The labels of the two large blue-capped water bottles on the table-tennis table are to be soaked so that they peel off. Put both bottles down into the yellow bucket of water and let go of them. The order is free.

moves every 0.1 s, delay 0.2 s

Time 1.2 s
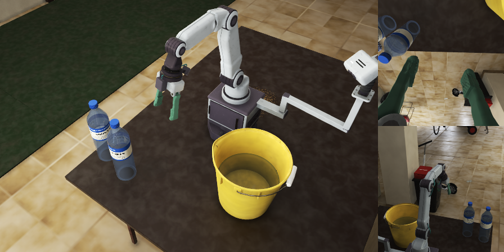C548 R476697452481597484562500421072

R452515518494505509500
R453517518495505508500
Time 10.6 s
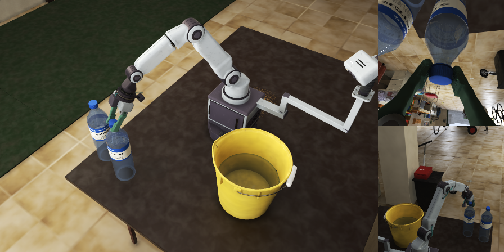C548 R427728464456587477547500412031

R499479499
R499480500
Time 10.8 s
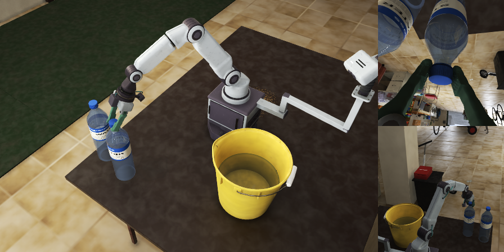C548 R428727464457587477547500412031

R501480500
R501486501
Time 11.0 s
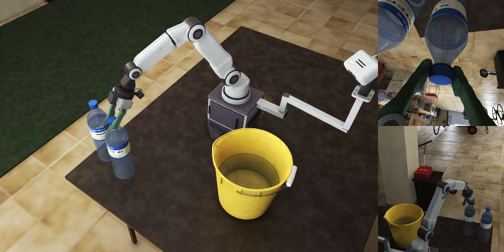C548 R427724464457587477547500412031

hold
hold
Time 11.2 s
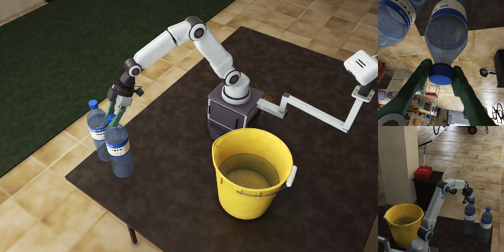C548 R427721464457587477547500412031

hold
R501488500
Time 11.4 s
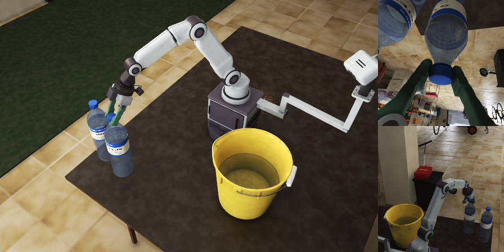C548 R427721464457587477547500412031

R501480500
R501469499
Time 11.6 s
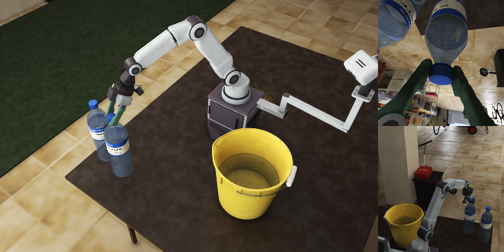C548 R427720465457587477547500412031

R503461499
R507452498499499501500
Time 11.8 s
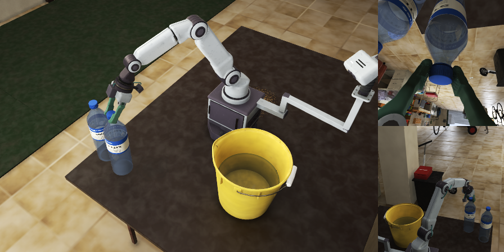C548 R427716464457587477547500412030

R511448497499498501500
R517447495499497501500
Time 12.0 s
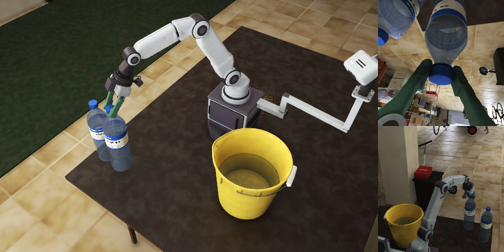C548 R428708464457587477547500412030

R522448493500496501500
R528451491500495501500
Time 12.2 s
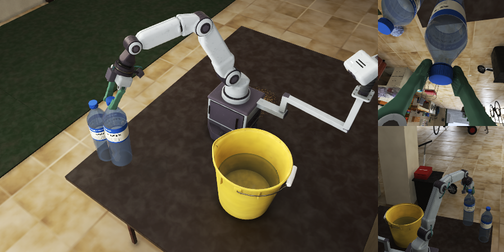C548 R431697463457587476549500413030

R533455490499494501500
R537460488499493500500
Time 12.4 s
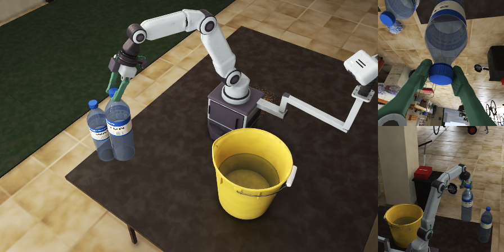C548 R436687462457587475551500414030

R540464487500493500500
R543468487500492500500
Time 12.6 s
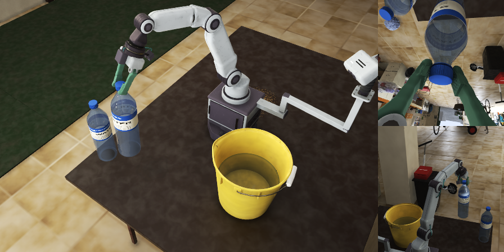C548 R444678459458587472555500417030

R545471486499490500500
R547474485499489500500
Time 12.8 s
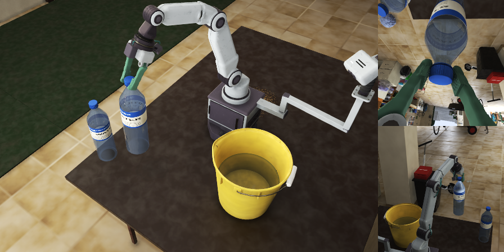C548 R453671456460587471560500420030

R548477485499489500500
R548479485499488500500
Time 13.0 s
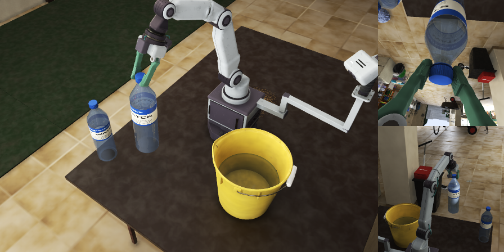C548 R463666453463587467566500425030

R550481485500487501500
R550484485500487500500
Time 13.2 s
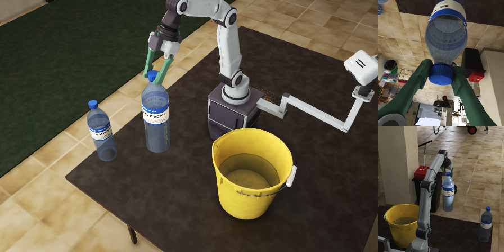C548 R473662450466587464572500430030

R550486484499486500500
R551488484499485500500
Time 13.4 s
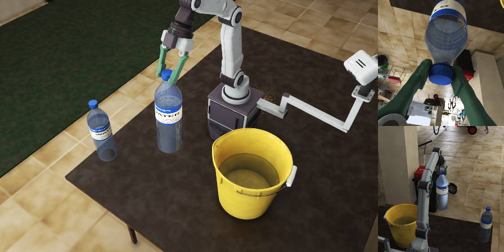C548 R484658446469587462578501438030

R551489485500485500500
R551490485500485500500
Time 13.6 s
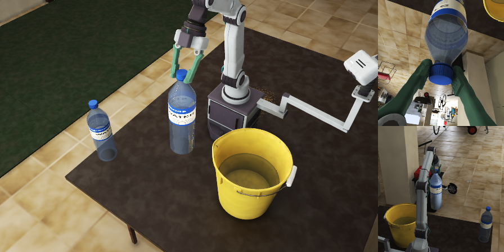C548 R495656442473587458584500447030

R552492484499484500500
R552493484499484500500
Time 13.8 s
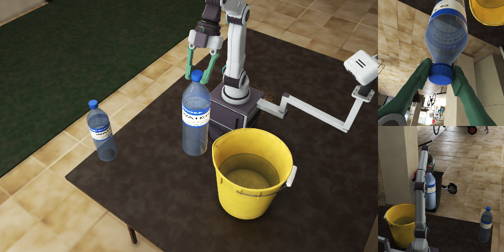C548 R506655439478587456590501456030

R550494485500485499500
R547496486501486499500
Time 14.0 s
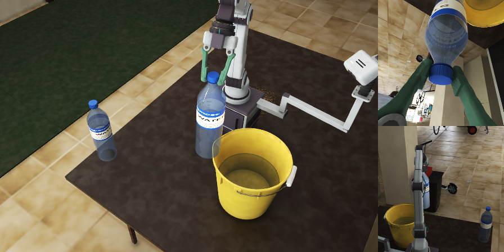C548 R517654435483587453595501467030

R542497487501487500500
R535499490501489500500
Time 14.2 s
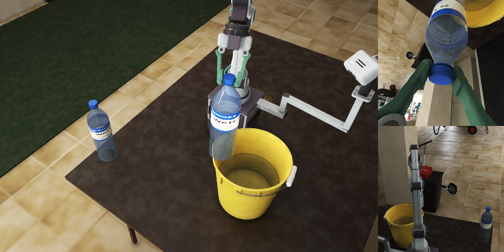C548 R528653432489587452598500478030

R528502492501491500500
R518505495501494500500
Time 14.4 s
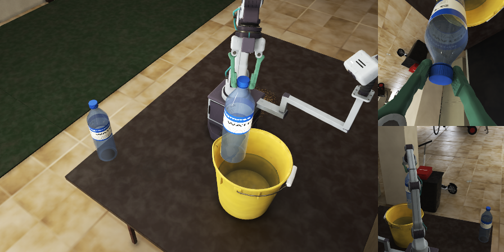C548 R537653429493588452599500487030

R510506497
R504503500500499500500
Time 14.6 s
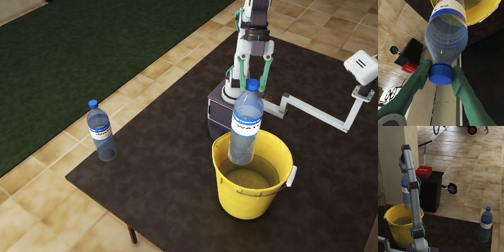C548 R542654427497588453600500493030

hold
hold
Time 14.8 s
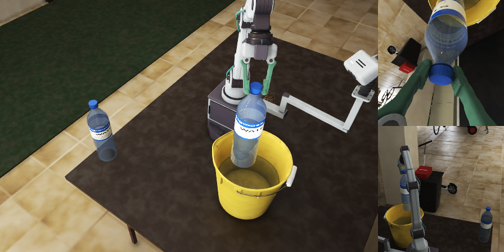C548 R544657427497588453600500494030

hold
R500504500
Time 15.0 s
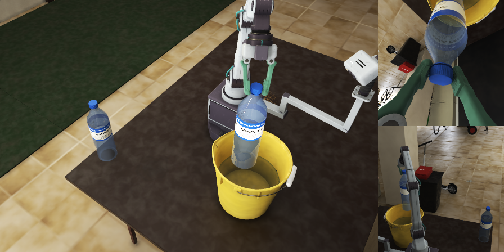C548 R544657427498588453600500495030

R500512500
R500523501
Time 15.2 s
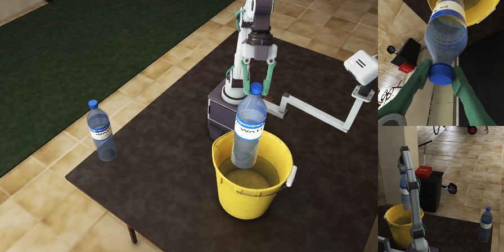C548 R544657427497588453600500495030

R500532502
R500540502
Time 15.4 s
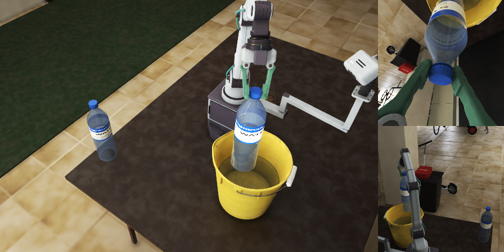C548 R544661427498588453600500495030

R500544501
R500545500
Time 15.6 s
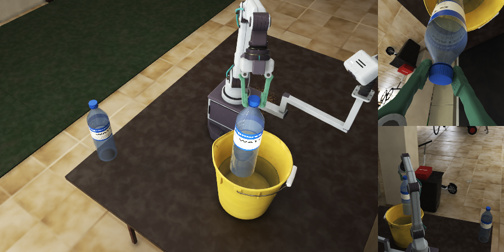C548 R544671427498588453600500495031

R500545501
R500545501
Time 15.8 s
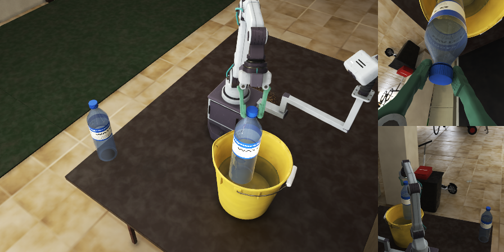C548 R544682427498588453600500495031

R500545501
R500542500
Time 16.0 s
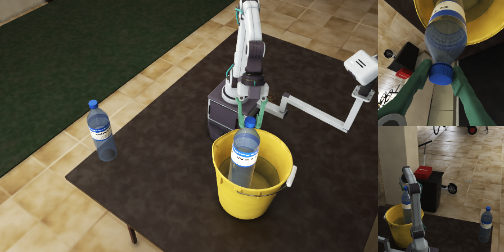C548 R544693427498588453600500495030

R500540500
R500536500
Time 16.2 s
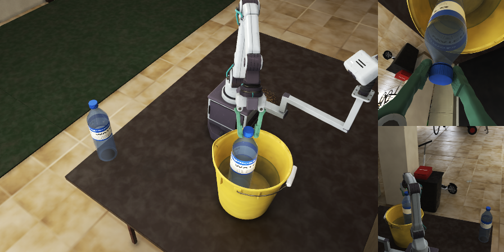C548 R544703427498588453600500495030

R500532501
R500525501
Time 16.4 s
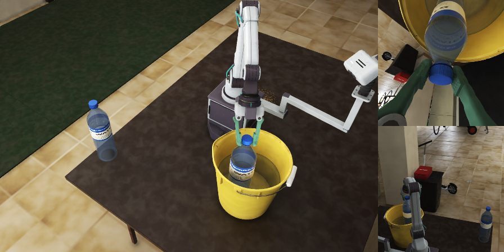C548 R544713427498588453600500495030

R500520501
R500514501
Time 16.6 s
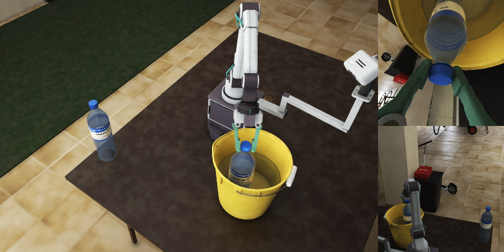C548 R544720427498588453600500495030

R500510501
R500506501
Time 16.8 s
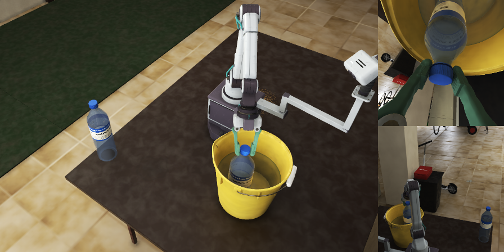C548 R544724427498588453600500495030

R500504500
R500502500
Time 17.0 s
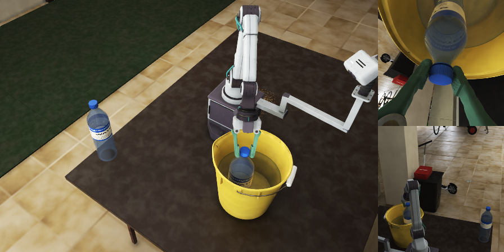C548 R544726427498588453600500495030

R500500501
hold
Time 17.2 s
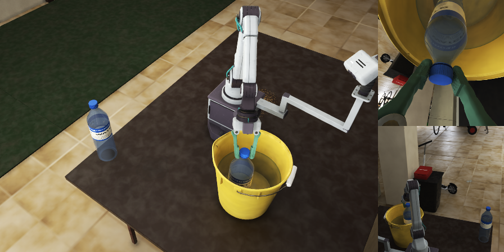C548 R544727427498588452600500495030

hold
R500502500500500500540
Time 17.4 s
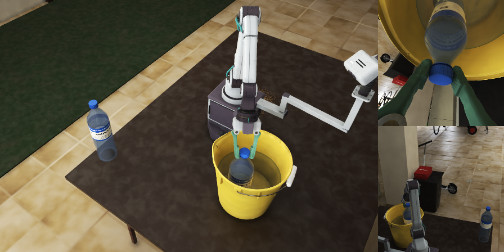C548 R544727427498588452600500495030

R500501500500500500540
R500500500501500500538
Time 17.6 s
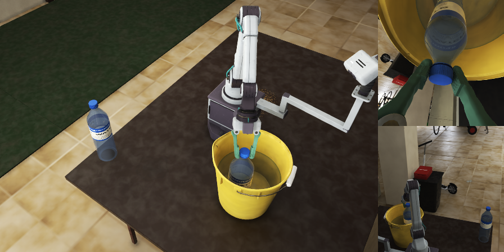C548 R544727427498588452600500495031

R500498500
R500493502
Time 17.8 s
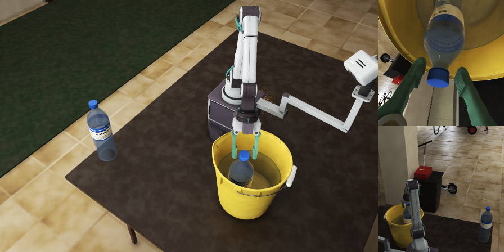C548 R544727427498588452600500495059

R499487505500501500500
R494479509500502500500
